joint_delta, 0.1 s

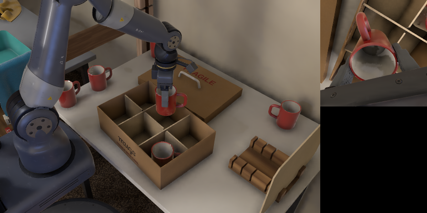R joints 13 31 96 -1 54 37, 461 -97 179, 0 -1 -100, -76 -65 1, 70. Torso joints 482. Base. Camera -147 -693 914, 51 53 -68, 72 -70 0

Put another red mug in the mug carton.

R502541518503438496490 B500500500
